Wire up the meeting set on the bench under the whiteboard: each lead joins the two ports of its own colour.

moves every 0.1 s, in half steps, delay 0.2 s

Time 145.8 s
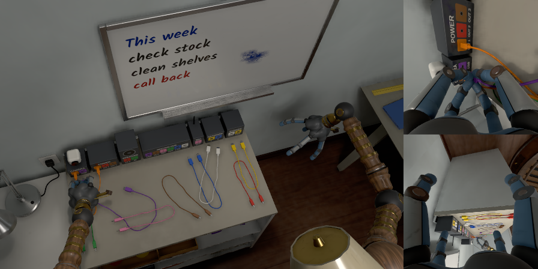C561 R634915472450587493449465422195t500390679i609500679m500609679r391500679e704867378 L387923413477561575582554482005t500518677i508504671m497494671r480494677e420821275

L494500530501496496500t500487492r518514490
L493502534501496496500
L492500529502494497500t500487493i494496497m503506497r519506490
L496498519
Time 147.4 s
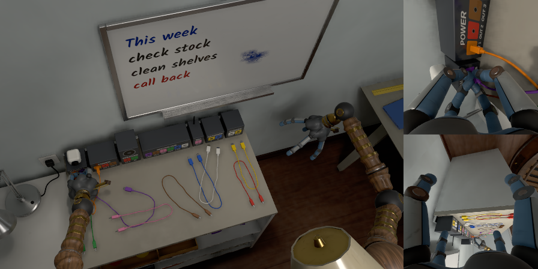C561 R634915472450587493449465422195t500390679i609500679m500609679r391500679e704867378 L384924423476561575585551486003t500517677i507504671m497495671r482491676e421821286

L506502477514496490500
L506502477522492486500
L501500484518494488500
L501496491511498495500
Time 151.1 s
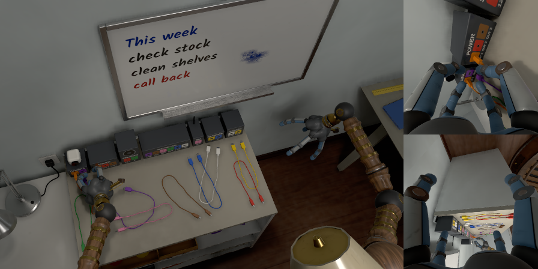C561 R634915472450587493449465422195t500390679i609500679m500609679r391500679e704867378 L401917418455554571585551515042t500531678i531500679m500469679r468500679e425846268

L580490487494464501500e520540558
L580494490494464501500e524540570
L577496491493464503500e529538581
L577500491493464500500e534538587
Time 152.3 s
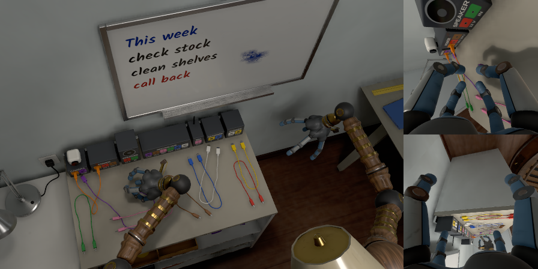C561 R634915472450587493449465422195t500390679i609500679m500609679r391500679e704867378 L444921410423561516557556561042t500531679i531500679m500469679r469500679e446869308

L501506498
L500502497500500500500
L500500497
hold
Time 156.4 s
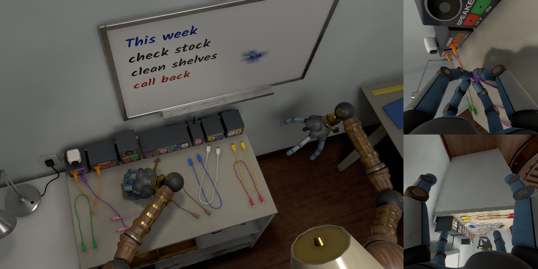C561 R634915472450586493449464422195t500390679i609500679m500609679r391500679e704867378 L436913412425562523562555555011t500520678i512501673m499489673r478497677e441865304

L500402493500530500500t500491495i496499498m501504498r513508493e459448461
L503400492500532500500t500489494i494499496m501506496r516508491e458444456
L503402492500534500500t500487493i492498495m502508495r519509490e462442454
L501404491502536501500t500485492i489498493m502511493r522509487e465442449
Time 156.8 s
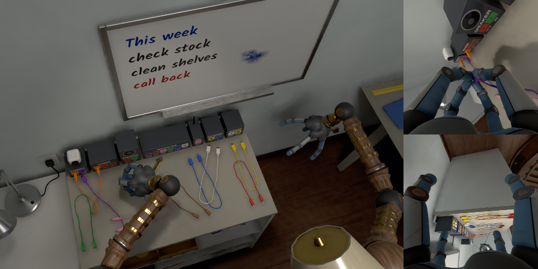C561 R634915472450586493449464422195t500390679i609500679m500609679r391500679e704867378 L437891411432561541574556539009t500520677i509502672m498491672r479496677e432853294

L501408491502536501500t500483491i488498492m502512492r524510486e467444443
L501410491503536502500t500482489i486497490m503514490r526512484e472446442
L500412493503534502500e475448441
L500414493505534503500i487496491e479448439
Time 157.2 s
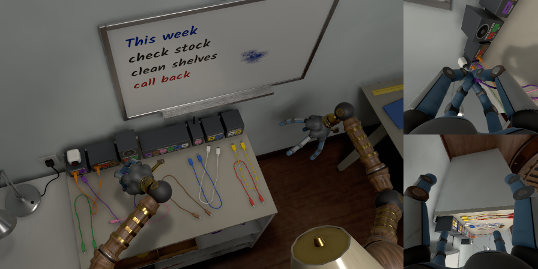C561 R634915472450586493449465422195t500390679i609500679m500609679r391500679e704867378 L438871410445559558580557518005t500518677i507504670m497494670r481494676e424840281

L500418493505536503500e485452438
L500418493506536502500e489456436
L499418494508536503500e492456438
L498420496508536503500e493456437
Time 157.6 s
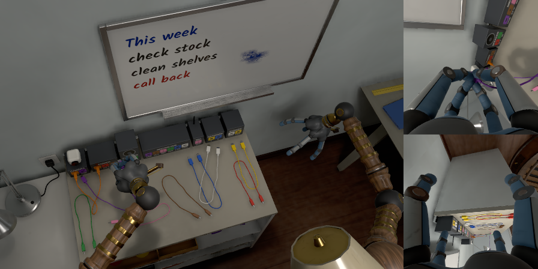C561 R634915472450587493449465422195t500390679i609500679m500609679r391500679e704867378 L438855410459556572581558501004t500518677i507504670m497494670r481494676e420829267

L498420496509536501500e497454442
L496420495509536501500r526514483e498452443
L495420497509536501500e502450455
Re497492505 L494420498510536500500e504448459
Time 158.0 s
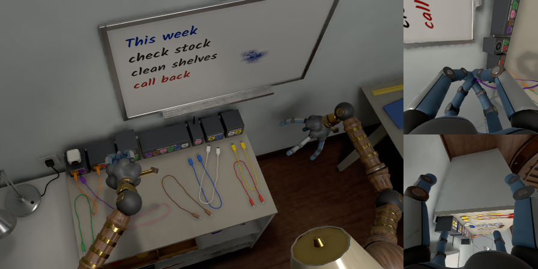C561 R634915472450587493449465422195t500390679i609500679m500609679r391500679e704867379 L439835409481551584577561480004t500518677i507504670m497494670r481494676e419818253

Re497496505 L495420497510536500500e505448465
Re497500505 L494418498510534500500e502470480
L493414500511534498500e499514502
Re495500504 L493416500511536498500e496540519
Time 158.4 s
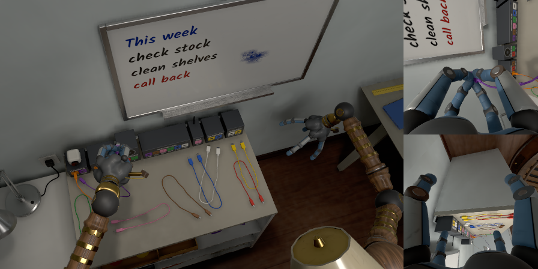C561 R634915472450587493449465422195t500390679i609500679m500609679r391500679e704866379 L439819409502546589570563467004t500518677i507504670m497494670r481494676e420807245

L496416499511536498500
L497410500511536498500
L497408500509534497500r526515483
L497404500510534497500e494506574
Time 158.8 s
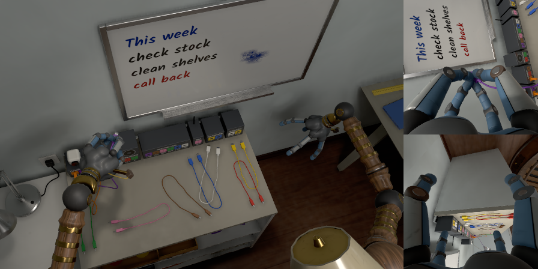C561 R634915472450587493449465422195t500390679i609500679m500609679r391500679e704867379 L438800409527539588560565453004t500518677i507504670m497494670r481494676e420815251

L497402500508534496500e496490575
L500404500507532497500e498478579
L500408500504530498500e500464580
Re496498502 L502416501504524498500e504456571
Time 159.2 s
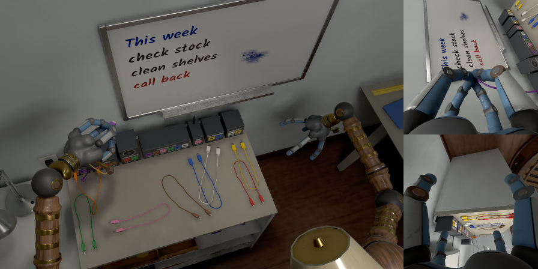C561 R634915472450587493449465422195t500390679i609500679m500609679r391500679e704867378 L438776409552532579547567442004t500518677i507504670m497494670r481494676e419813266

L502428501503518500500r526516483e506458558
L500440500501514498500e507462549
L501452498501512498500
L503474500
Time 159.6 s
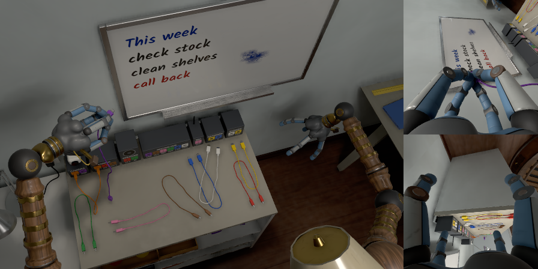C561 R634915472450587493449465422195t500390679i609500679m500609679r391500679e704867378 L438762409562531572540567437004t500518677i507504670m497494670r481494676e420803279

L503492500t500484491i490496494m503509494r523517486
Lt500488493i496496498m503504498r517515490
hold
Lt500485491
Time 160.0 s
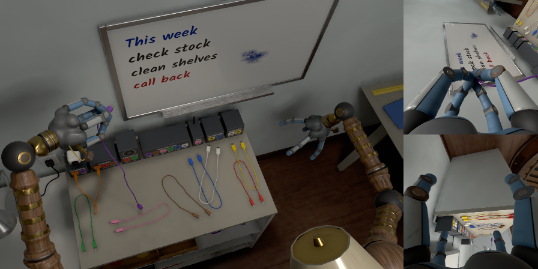C561 R634915472450587493449465422195t500390679i609500679m500609679r391500679e704867378 L439759409564530570538567436005t500519677i507504671m496494670r480495677e420801281

Li495496497
hold
hold
hold
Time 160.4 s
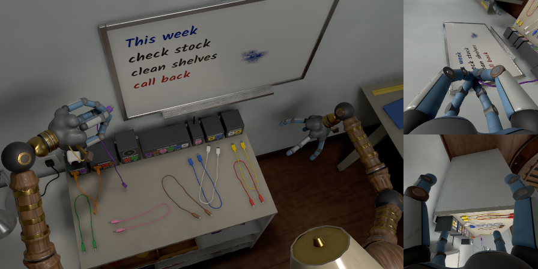C561 R634915472450587493449465422195t500390679i609500679m500609679r391500679e704867378 L438759409564530571538567437005t500519677i507504671m496494671r480495677e420801281

hold
hold
hold
hold
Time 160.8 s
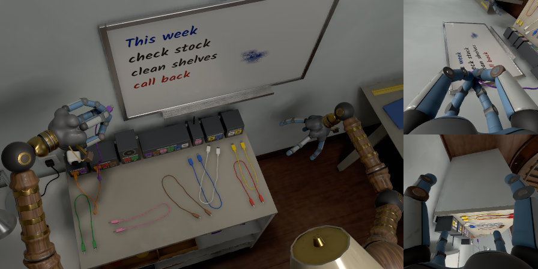C561 R634915472450587493449465422195t500390679i609500679m500609679r391500679e704867378 L438759409564530571538567437005t500519677i507504671m496494671r480495677e420801281

hold
hold
hold
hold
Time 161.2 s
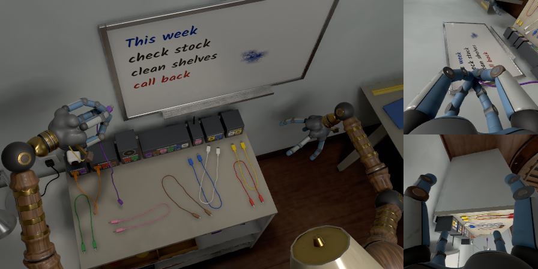C561 R634915472450587493449465422195t500390679i609500679m500609679r391500679e704867378 L438759409564530571538567437005t500519677i507504671m496494671r480495677e420801281

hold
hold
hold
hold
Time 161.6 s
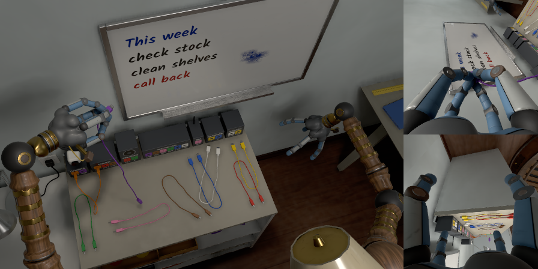C561 R634915472450587493449465422195t500390679i609500679m500609679r391500679e704867378 L438759409564530571538567437005t500519677i507504671m496494671r480495677e420801281

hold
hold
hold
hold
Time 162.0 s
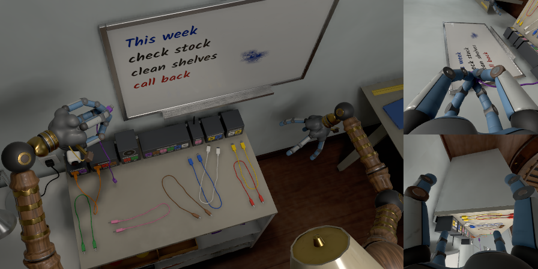C561 R634915472450587493449465422195t500390679i609500679m500609679r391500679e704867378 L438759409564530571538567437005t500519677i507504671m496494671r480495677e420801281

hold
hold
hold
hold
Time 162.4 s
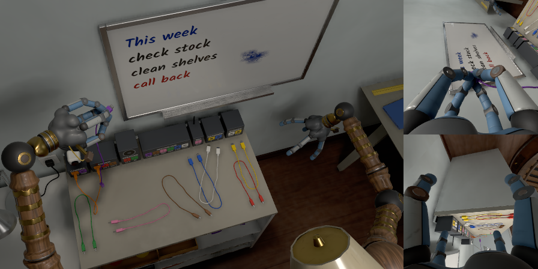C561 R634915472450587493449465422195t500390679i609500679m500609679r391500679e704867378 L438759409564530571538567437005t500519677i507504671m496494671r480495677e420801281

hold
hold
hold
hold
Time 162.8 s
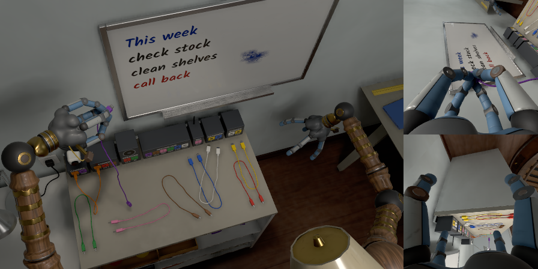C561 R634915472450587493449465422195t500390679i609500679m500609679r391500679e704867378 L438759409564530571538567437005t500519677i507504671m496494671r480495677e420801281

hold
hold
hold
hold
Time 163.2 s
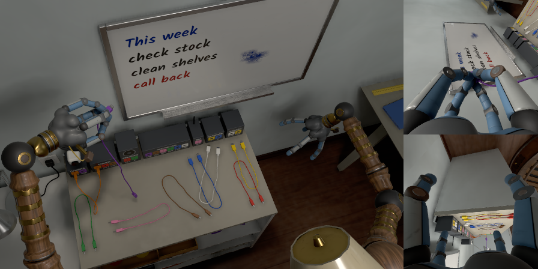C561 R634915472450587493449465422195t500390679i609500679m500609679r391500679e704867378 L438759409564530571538567437005t500519677i507504671m496494671r480495677e420801281

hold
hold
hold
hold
